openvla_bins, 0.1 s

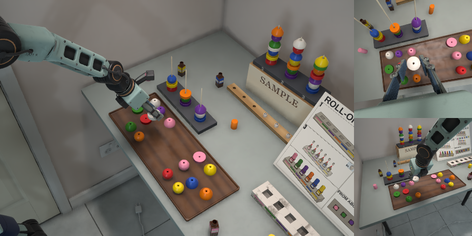R -80 -24 1318, 41 37 84, 58 60 -55, 43. Camera 1091, -1 -66 -75

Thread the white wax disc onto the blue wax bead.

132 110 132 128 125 126 71
